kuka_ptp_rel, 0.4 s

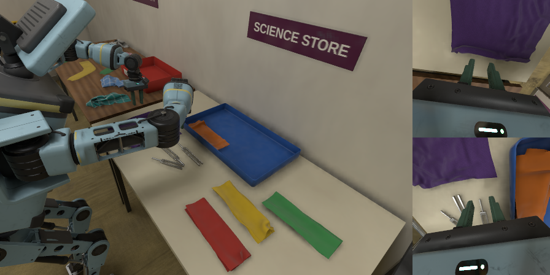R joints 116 19 -89 70 92 -88 -37, 599 -99 81, -6 6 -100, 100 -4 -6, 34. L joints 130 36 -109 86 107 -79 -47, 558 204 97, -10 -8 -99, -99 6 10, 29. Torso joints 368. Base. Camera 105 -842 714, 53 58 -62, 75 -66 2

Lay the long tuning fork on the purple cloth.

R: PTP_REL {A1 0.04, A2 7.01, A3 -0.19, A4 8.69, A5 -2.51, A6 0.71, A7 0.95}
L: PTP_REL {A1 2.59, A2 8.82, A3 -0.38, A4 17.48, A5 -4.17, A6 3.17, A7 8.83}
SET_torso({t1 -0.8})
